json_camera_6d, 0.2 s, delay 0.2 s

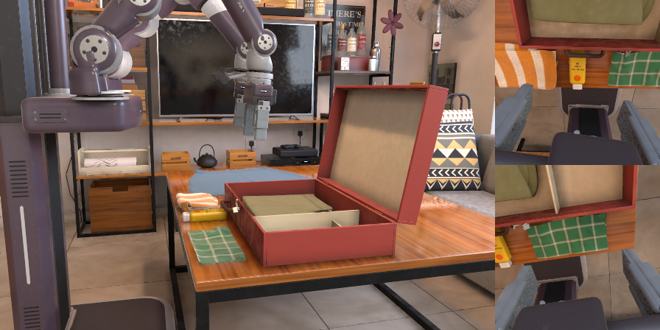R 18 -82 1075, -8 98 16, 27 18 -95, 94. L -29 -137 1319, -13 98 17, 5 18 -98, 94. Base. Camera 423, 0 -98 -18
{"right": {"position": [0.018, -0.082, 1.075], "rotation": [0.960, 0.033, 0.279, 0.269, 0.178, -0.947], "gripper": 0.094}, "left": {"position": [-0.029, -0.137, 1.319], "rotation": [0.990, 0.121, 0.077, 0.054, 0.183, -0.982], "gripper": 0.094}, "base": [0.000, 0.000, 0.000]}

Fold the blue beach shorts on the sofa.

{"right": {"position": [0.018, -0.081, 1.075], "rotation": [0.960, 0.033, 0.278, 0.269, 0.178, -0.947], "gripper": 0.094}, "left": {"position": [-0.028, -0.136, 1.318], "rotation": [0.990, 0.121, 0.077, 0.054, 0.182, -0.982], "gripper": 0.094}, "base": [-0.004, 0.016, 0.000]}
